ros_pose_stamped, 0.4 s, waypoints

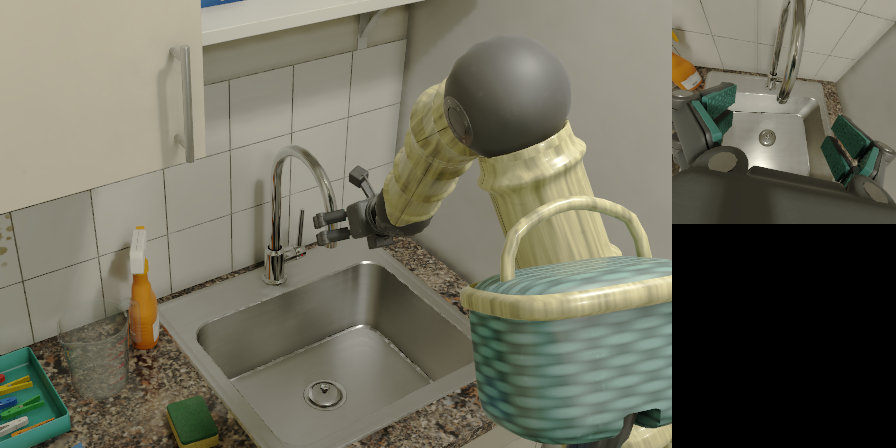R 771 -324 479, 75 -18 -64, -24 -97 0, 112. Camera -195 451 1313, 66 -50 -56, -58 -81 5
pose: {position: {x: 0.7706, y: -0.3238, z: 0.4788}, orientation: {x: 0.899, y: -0.110, z: 0.422, w: 0.049}}
gripper: {position: 0.1120}

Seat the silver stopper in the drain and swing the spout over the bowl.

finished: true
